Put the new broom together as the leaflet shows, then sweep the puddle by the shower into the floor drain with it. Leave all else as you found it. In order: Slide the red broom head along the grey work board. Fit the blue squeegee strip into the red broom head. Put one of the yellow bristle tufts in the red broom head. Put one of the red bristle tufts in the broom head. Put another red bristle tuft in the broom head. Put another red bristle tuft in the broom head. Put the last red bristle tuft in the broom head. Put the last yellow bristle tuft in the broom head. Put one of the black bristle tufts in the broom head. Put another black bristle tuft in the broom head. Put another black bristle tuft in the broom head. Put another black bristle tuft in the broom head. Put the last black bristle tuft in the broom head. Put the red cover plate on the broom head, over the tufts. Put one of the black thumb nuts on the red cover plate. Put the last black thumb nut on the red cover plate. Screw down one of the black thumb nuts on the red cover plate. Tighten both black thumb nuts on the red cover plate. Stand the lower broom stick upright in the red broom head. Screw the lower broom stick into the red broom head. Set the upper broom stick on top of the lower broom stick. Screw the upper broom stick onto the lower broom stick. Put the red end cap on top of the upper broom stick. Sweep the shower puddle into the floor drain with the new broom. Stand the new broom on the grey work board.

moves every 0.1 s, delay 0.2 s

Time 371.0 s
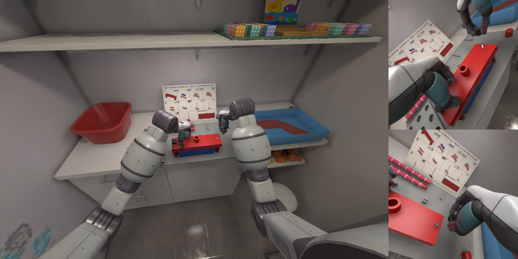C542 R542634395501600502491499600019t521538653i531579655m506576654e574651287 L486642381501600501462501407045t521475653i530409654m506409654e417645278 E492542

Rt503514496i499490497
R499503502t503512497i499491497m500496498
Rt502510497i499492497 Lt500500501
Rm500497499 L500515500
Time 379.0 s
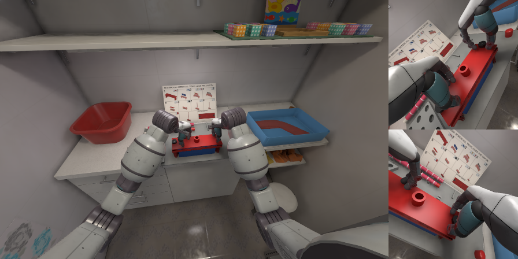C542 R534642386501600501487499599049t520531653i530582653m506618654e577654279 L487642381501600501462501408042t522473653i530411654m506411654e417645277 E492542

R516502511i499497500 Lt500501500i500501500
R521503507
R522503501
R513502507 Lt500497500i500502500
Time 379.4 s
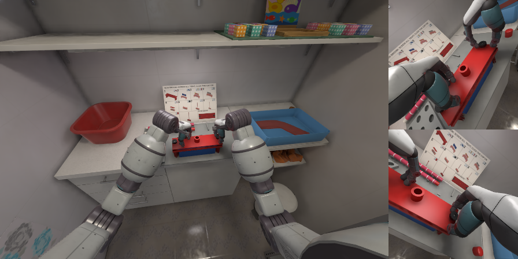C542 R539642387500600501486499599052t520531653i531589655m506618654e581654277 L487642381501600501462501408042t522473652i530410654m506411654e418645277 E492542

R499501525 Lt501495500i500503500m500501500
R489501530 Lt501494500
R488502515
R488502499 Lt501496500i500503500
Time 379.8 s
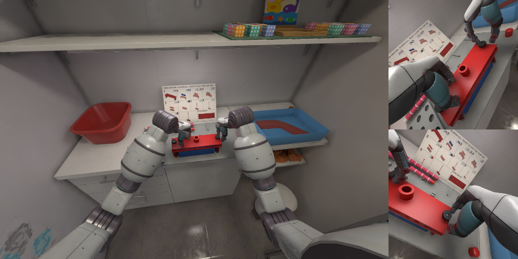C542 R541642393500600500487500599049t520531653i530584654m506618654e581652282 L487642382501600501462501407042t521473653i530410654m506411654e417645278 E492542

R486502494 Lt500497500i500501501m500499501
R483502497 Lt501498500
R481502503 Lt501499500
R491502502 Lt501500500i500501500m500499500
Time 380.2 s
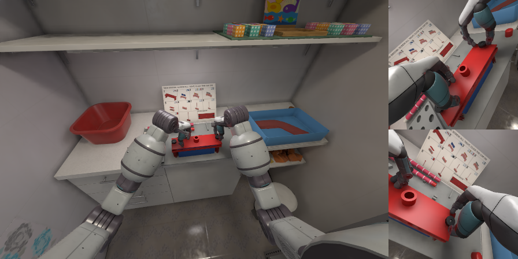C542 R537642392501600500486500599053t516528653i530584654m506618654e579652282 L486642382501600501462501407041t521473653i529410654m506411654e417645278 E492542

R508502495
R518502491
R514501494t500502500 Li500500501
Rt500501500 Lt500500501
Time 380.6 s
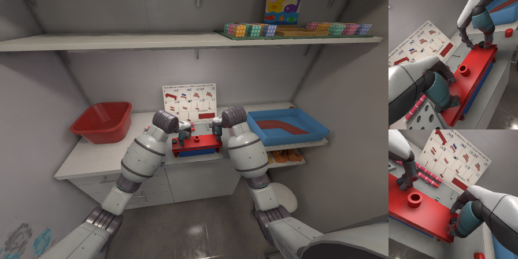C542 R537642390501600501487499599050t521530653i530584654m506618654e580653280 L487642381501600501462501407042t521473653i530411654m506411654e418645278 E492542

hold
Li500499500
R499502501 Lt500501500
R496502492
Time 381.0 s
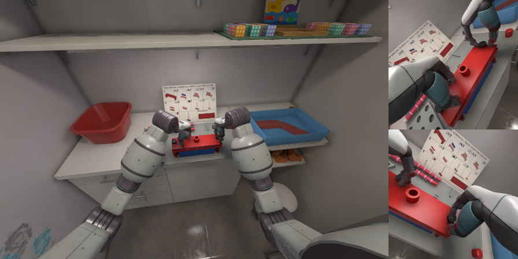C542 R538642389500600501487499599050t521531653i530584654m506618654e580653279 L487642381501600501462501407042t521473653i530411654m506410654e418645278 E492542

R493502485
R497503491
R504503503
R512503509i499495499
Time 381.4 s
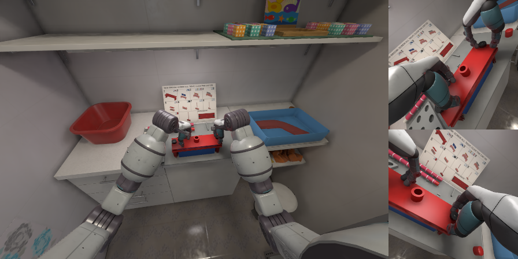C542 R536642385500600501487499599053t521531653i530590655m506618654e580654277 L487642381501600501462501407042t521473653i530411654m506411654e417645278 E492542

R517502509 Lt500499500i500501500
R519502504
R516502502
R505502516 Lt501498500
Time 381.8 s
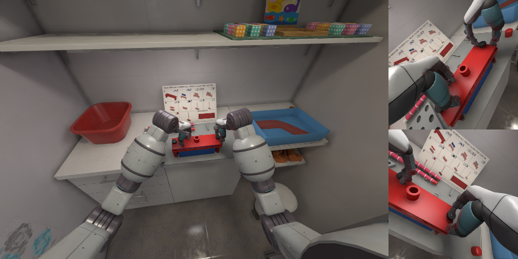C542 R541642388500600501486499599052t521531653i530588655m506618654e582653277 L487642381501600501462501407042t521473653i530411654m506411654e417645278 E492542

R493502530
R487502524 Lt501498500i500502500
R488502505
R487502494
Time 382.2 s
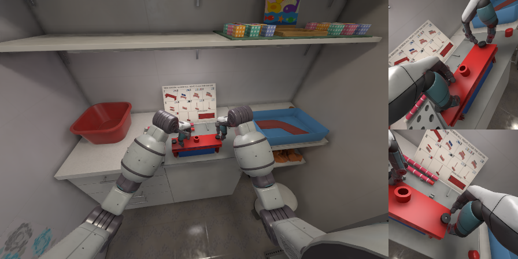C542 R541642394500600500487500599051t521531653i529585654m506618654e582652281 L486642382500600501462501407042t521473652i530410654m506410654e417645278 E492542

R484502494
R482502499
R483502501t505504500
R493502488
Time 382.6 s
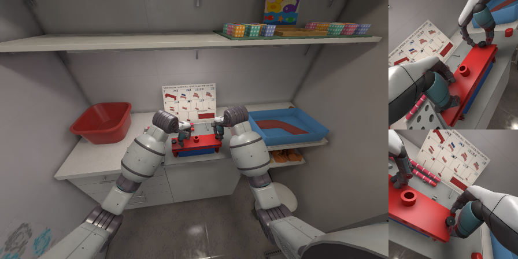C542 R536642393501600501486500599056t515525653i529585654m506618654e578652282 L486642382500600501462501407042t521473652i529410654m506411654e417645278 E492542

R505502474
R512502480t501503500
R512502498
R514502510
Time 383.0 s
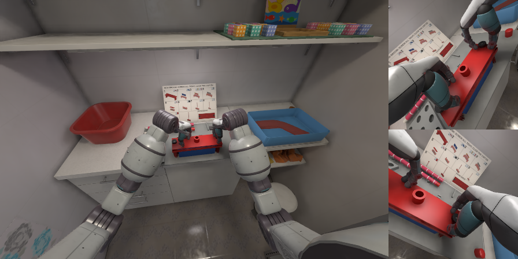C542 R536642385500600501486499599053t520531653i530589655m506618654e580654277 L487642382501600501462501407042t521473652i530410654m506410654e417645278 E492542

R517502510
R518502504
R515502502
R505502516
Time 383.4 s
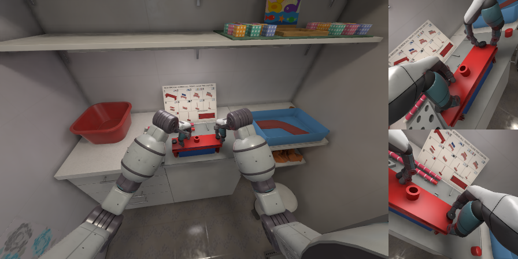C542 R541642388500600501486499599053t520530654i530589655m506618654e582654277 L487642381501600501462501408042t521473652i530411654m506411654e418645277 E492542

R493502531
R487502524
R488502505
R487502493
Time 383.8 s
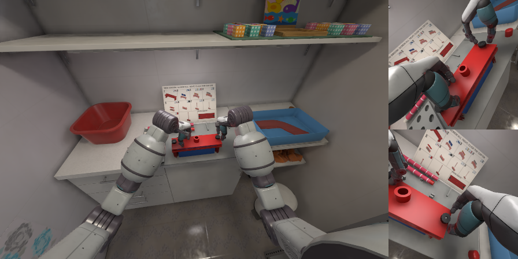C542 R541642395500600500487500599052t519529654i529585654m506618654e581651282 L487642381501600501462501407042t521473652i530411654m506411654e417645277 E492542

R484502493t504502500
R482502499i500497500
R483502500
R492502487i500497499
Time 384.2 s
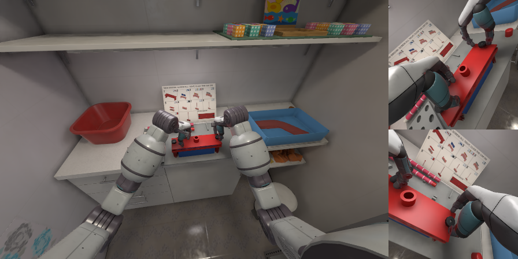C542 R537642393501600501487499599057t515526654i529589655m506618654e579652282 L486642382500600501462501407042t521473652i529411654m506411654e417645278 E492542

R504502473t504508499i499498499
R511502479t502504500i500493499
R512502495i500490499
R514502507 L498514501
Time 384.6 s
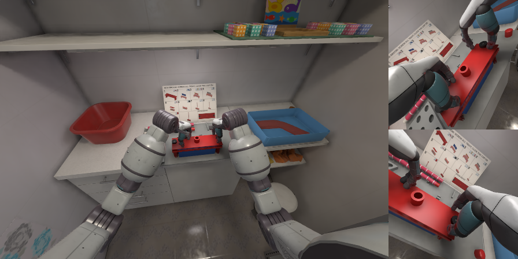C542 R535642386501600501487499599059t520530653i529600656m506618654e579654278 L487642381501600500462501408042t521474653i530412653m506411654e418645277 E492542

R516502508t500501500
R517502503499500500500 Li500499501
R516502499 Lt500499501
R509502499
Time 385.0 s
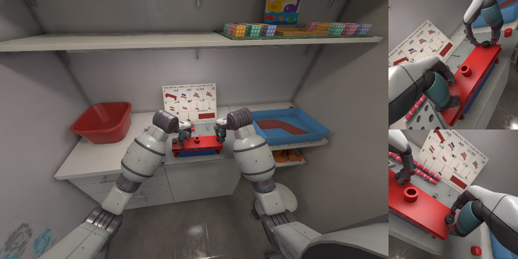C542 R542642388500600501487499599053t520530654i529590655m506618654e583653277 L487642381501600500462500408041t521473652i530413653m506411654e417645278 E492542

R503502501i500498500 Li500498501
Ri500497500
Ri500496500 Lt500501500
Ri500496499
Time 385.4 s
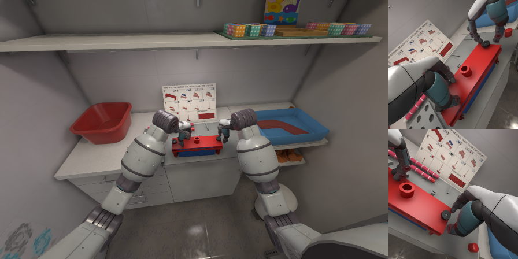C542 R544642387500600501487499599051t520531654i529587655m506618654e584653276 L487642381501600500462500408040t521473653i530413654m506411654e417645278 E492542

R497502511i500496499
R491502528i500497499
R488502530i500498500
R488502514
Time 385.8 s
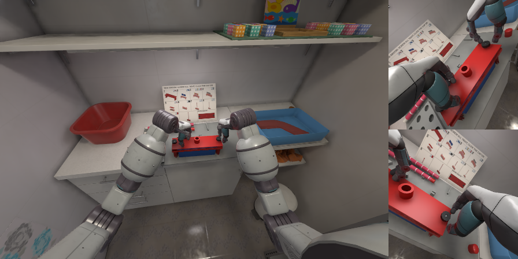C542 R543642389500600501487499599049t520531654i529583654m506618654e584653277 L486642381501600500462501407041t521473653i530413654m506411654e417645278 E492542

R487502497
R484501492 Li500496501
R481501495 L499515500
R479502500
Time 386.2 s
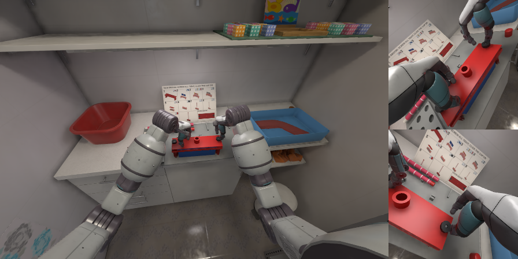C542 R539642394500600500486500599048t511532653i529582654m506618654e580651282 L486642381500600500462500407041t521474653i530414654m506411654e417645278 E492542

R483501493t511499502
R492501475
R500501472
R503501487
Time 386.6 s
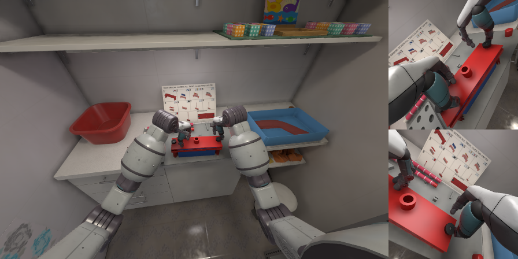C542 R536642389500600501485499599048t500531651i529582654m506618654e579653279 L486642381500600500462500408042t519477653i530416653m506412654e417645278 E492542

R506501503i500497499 L498514501
R510502509
R514502507
R515502503
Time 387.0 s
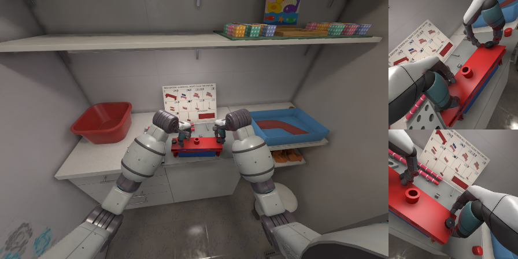C542 R539642387500600501486499599054t512526654i529582654m506618654e582654277 L487642381500600500462500408042t519475653i530414654m506410654e417645278 E492542

R509503509 L499515501
R498503526
R490502529
R488502514
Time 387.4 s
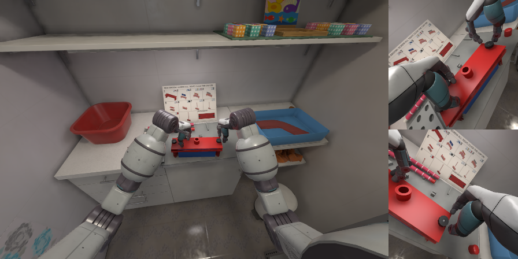C542 R542642392500600501487500599048t516531654i529581654m506618654e583652280 L486642381500600500462500408042t519475653i530414654m506410654e417645278 E492542

R488502497e491504498
R486501492
R483501496
R482502502 L499514501
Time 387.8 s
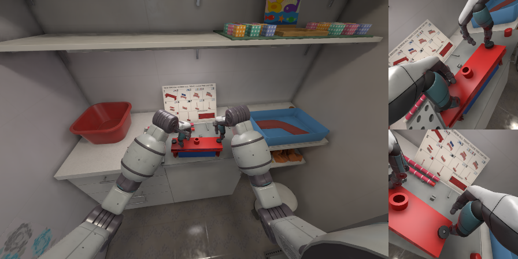C542 R538642393500600501487500599046t511533653i529581654m506618654e579652282 L486642381500600500462500408042t519475653i530415654m506411654e417645278 E492542

R486502494
R498502475
R509503471
R513503486
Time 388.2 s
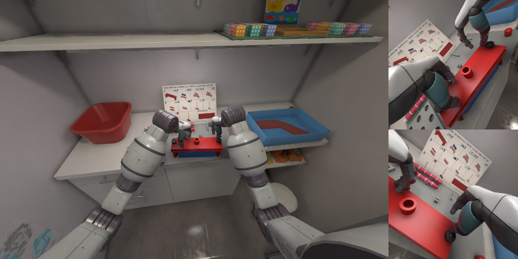C542 R534642391500600501486499599037t512542651i529581654m506618654e578652282 L487642381500600500462500408043t520476653i530415654m506411654e418645277 E492542

R513503502
R513504508
R515504505
R517503500
